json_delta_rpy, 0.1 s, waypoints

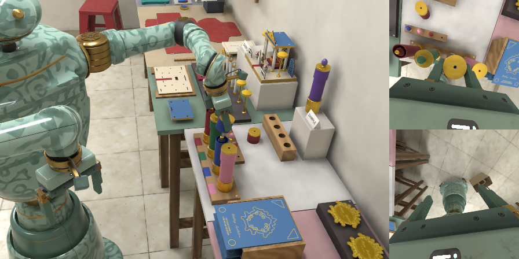R 434 -97 284, 0 0 -100, 0 -100 0, 110. L 445 431 227, 18 22 -96, 79 -61 1, 46. Base. Camera 991 -367 941, -51 60 -61, 75 66 4

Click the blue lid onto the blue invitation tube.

{"right": {"position": {"x": 0.2, "y": 0.9, "z": -0.5}}, "left": {"position": {"x": -0.3, "y": 0.8, "z": -7.7}, "grip": 0.34}, "base": {"forward": 0.3, "left": 0.8, "turn_left": 0.0}}
